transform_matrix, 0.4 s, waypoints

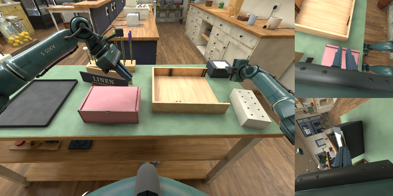R 773 -466 89, 92 -2 -38, -38 1 -92, 0. L 532 74 185, -2 -62 -79, -100 2 1, 12. Base. Head 0 42. Camera 112 1 456, 74 0 -67, 0 -100 0
right matrix: -0.021 -0.381 0.924 0.773 -1.000 0.012 -0.018 -0.466 -0.005 -0.924 -0.381 0.089; gripper: 0.000
left matrix: -0.014 -1.000 -0.018 0.532 -0.787 0.023 -0.616 0.074 0.616 0.006 -0.788 0.185; gripper: 0.012
base: 0.000 0.000 0.000
head: 0.001 0.739

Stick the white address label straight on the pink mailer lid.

right matrix: -0.024 -0.394 0.919 0.762 -1.000 0.016 -0.019 -0.465 -0.008 -0.919 -0.394 0.168
left matrix: -0.014 -1.000 -0.019 0.532 -0.788 0.023 -0.616 0.074 0.616 0.006 -0.788 0.185
head: 0.004 0.739
